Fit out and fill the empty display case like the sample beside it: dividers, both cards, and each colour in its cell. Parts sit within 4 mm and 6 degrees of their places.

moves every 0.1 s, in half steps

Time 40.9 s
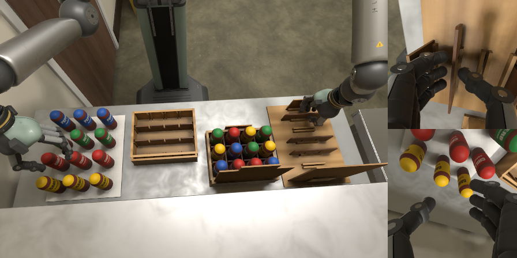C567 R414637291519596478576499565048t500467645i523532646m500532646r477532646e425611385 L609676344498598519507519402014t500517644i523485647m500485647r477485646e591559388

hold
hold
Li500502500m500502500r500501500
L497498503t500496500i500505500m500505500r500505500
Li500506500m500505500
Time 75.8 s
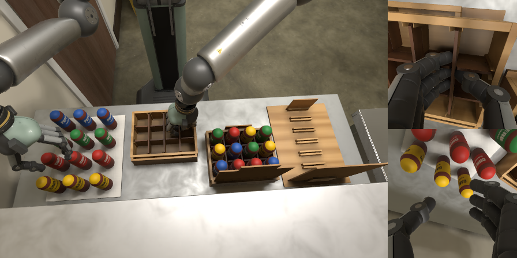C567 R414637291520596478576499565048t500467645i523532646m500532646r477532646e425611385 L493676329484599498599516506002t500512644i523492646m500492647r477492647e558572370

L500498503t500501500i500499500m500499500r500499500
L500484503t500505500i500495500m500495500r500495500
L501468502t500506501i500493500m500493500r500493500
L509448498t500506501
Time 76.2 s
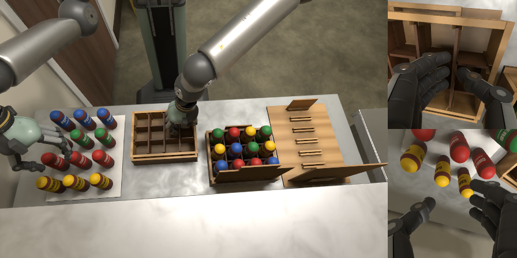C567 R414637290520596478576499565048t500467645i523532646m500532646r477532646e425611385 L493672329484599498599516506011t500516644i523487646m500487647r477487647e559571369

L520438493t500502500i500497500
L539430484r500499500
L557430477500498500500t500499500e537452503
L569434469500490500500
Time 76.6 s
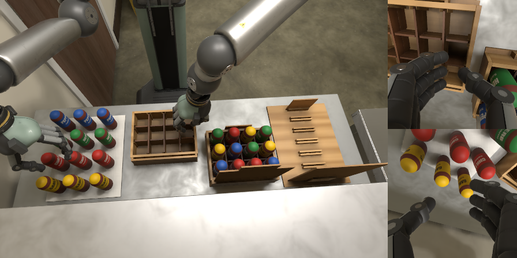C567 R414637291520596478576499565048t500467645i523532646m500532646r477532646e425611385 L503657325484599497598516508014t500517644i523485646m500485647r477485647e567562370

L577440467500478500500
L583444465500464500500
L585448463502454499500
L588450461502448499500
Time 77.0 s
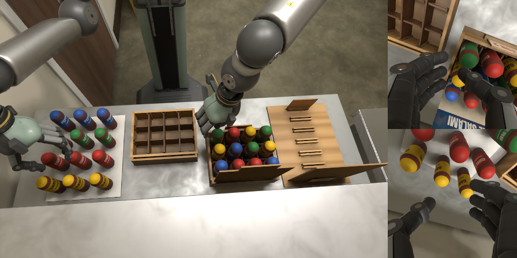C567 R414637291520596478576499565048t500467645i523532646m500532646r477532646e425611385 L519647318485599494594516531014t500516645i523485646m500485647r477485647e577556374

L586454462500448500500
L588456464500448500500
L586458465500448500500
L588458464500448500500e514474507
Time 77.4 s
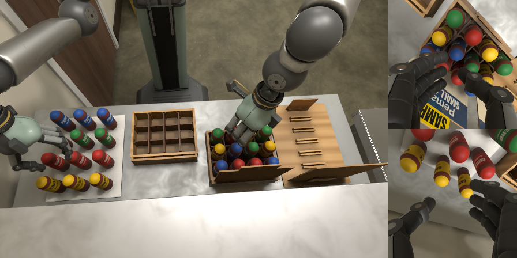C567 R414637291520596478576499565048t500467645i523532646m500532646r477532646e425611385 L540636308489599488571516569014t500516645i523485646m500485647r477485647e583552378

L589460462500448500500e510466505
L588464464500450500500e503460500
L589468465500448500500e497460497
L586474465499450498500
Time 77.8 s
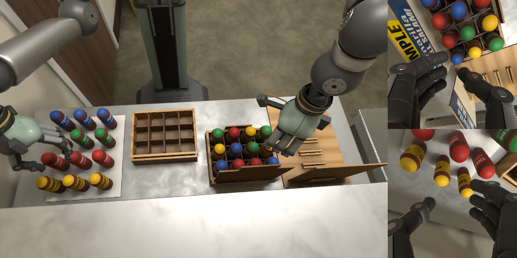C567 R414637290520596478576499565048t500467645i523532646m500532646r477532646e425611385 L560629300493599485539516590014t500516645i523485646m500485647r477485647e586543380

L586486468499452498500
L589500468500452500500
L593508467500452500500
L586516468499456498500
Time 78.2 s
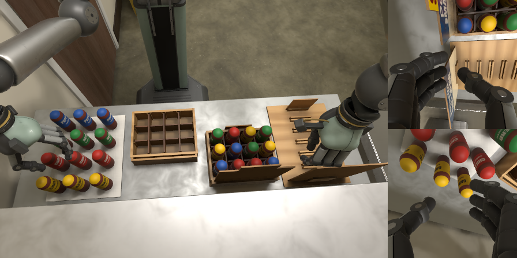C567 R414637291519596478576499565048t500467645i523532646m500532646r477532646e425611385 L581629292499599484505516599014t500516645i523485646m500485647r477485647e582544377

L573520474499466498500
L557520480500482500500
L544518486e415522454
L527516492
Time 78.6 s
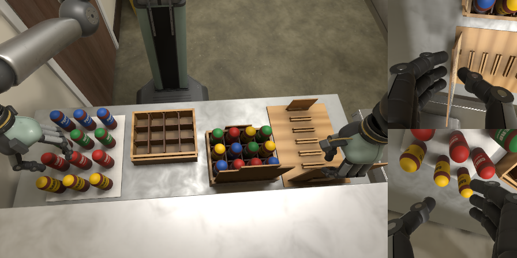C567 R414637291519596478576499565048t500467645i523532646m500532646r477532646e425611385 L592634287500599484493516599014t500516645i523485646m500485647r477485647e569548368

L516508497497500497500
hold
hold
hold
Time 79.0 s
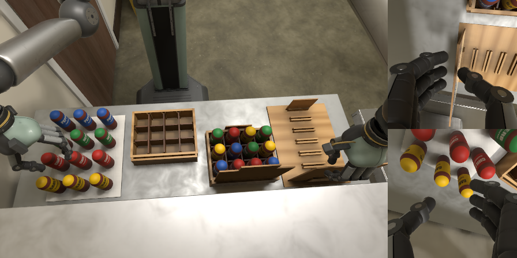C567 R414637291520596478576499565048t500467645i523532646m500532646r477532646e425611385 L594635286501599483493517598014t500516645i523485646m500485647r477485647e563550366

hold
L494514511e503508503
L492530512e511512506
L494532511e504516505
